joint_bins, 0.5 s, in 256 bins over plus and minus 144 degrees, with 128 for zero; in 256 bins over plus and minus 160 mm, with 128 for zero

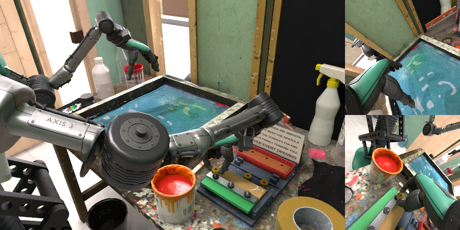R joints 63 40 -55 51 98 -98 -113, 511 -304 94, 0 2 -100, -47 88 2, 7, tips 16 31 124, 16 63 125, 7 45 63, -10 43 56, -22 42 51. L joints 38 7 -18 107 5 -99 20, 555 125 234, 0 0 -100, -100 0 0, 96, tips 15 12 123, 21 -106 124, 4 -106 125, -13 -107 122, -28 -104 102. Torso joints 260. Base. Camera 118 -705 597, 48 72 -51, 81 -58 -7

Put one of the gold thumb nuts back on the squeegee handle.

128 128 128 127 128 128 127 0 128 128 128 128 128 128 128 128 128 128 128 128 128 128 128 128 128 128 128 128 128 128 255 128 128 128 128 128 128 128 128 128 128 128 128 128 128 128 128 128 128 128
